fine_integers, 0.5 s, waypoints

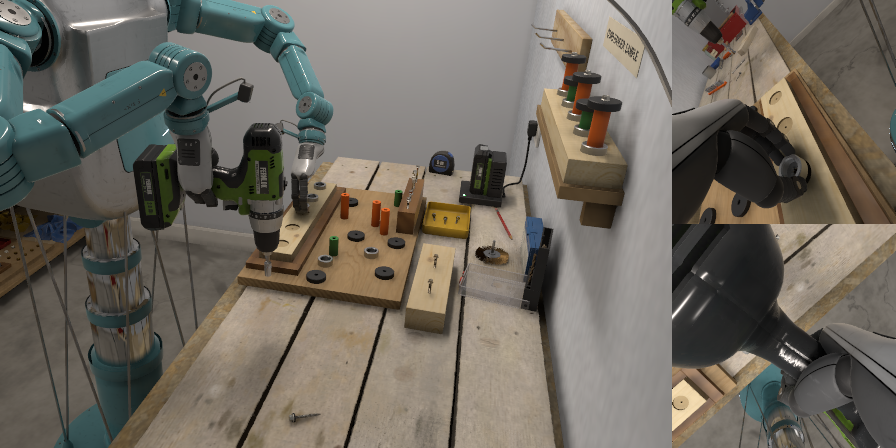R 346 -182 257, -8 73 -68, 7 -67 -74, 0, tips 15 58 109, 21 44 88, 5 37 78. L 390 186 79, 1 -1 -100, -14 99 -1, 25, tips 15 -27 124, 21 -67 125, 4 -67 125. Base. Camera 748 -1034 648, -20 88 -44, 97 24 3
34605,-18235,25663,-23101,-1272,599,0,1457,5845,10878,2089,4433,8794,491,3708,7843,38980,18637,7923,-2173,31222,-201,2476,1497,-2712,12413,2092,-6676,12515,407,-6700,12528,0,0,0

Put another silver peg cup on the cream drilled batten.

34557,-18365,26074,-23299,-1375,388,0,2026,8987,8048,1905,3260,7482,574,3488,6871,38922,18695,6863,-2181,31207,-206,977,1608,-4206,11998,2033,-5638,12244,438,-6063,12330,2,13,0
